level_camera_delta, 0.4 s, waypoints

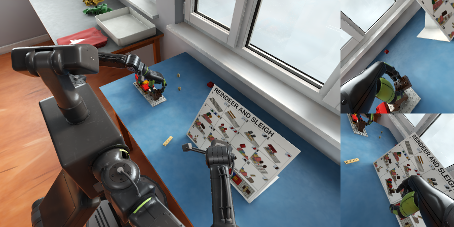R 152 730 395, 1 100 0, 36 0 93, 22, tips 15 21 124, 15 72 125, 6 43 74, -10 40 66, -21 39 60. L -87 776 845, 1 100 -2, -96 1 -27, 26, tips 14 -24 124, 23 -65 126, 6 -66 125, -10 -42 56, -22 -42 51. Base. Camera 875, -2 75 66, 100 2 0

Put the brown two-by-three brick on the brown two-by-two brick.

R500500500500500500501t500501500i500499500m500500499r500500500l500500498 L485492527500468500485t502475492i498513496m500511495r501501500l501501501 B500500501
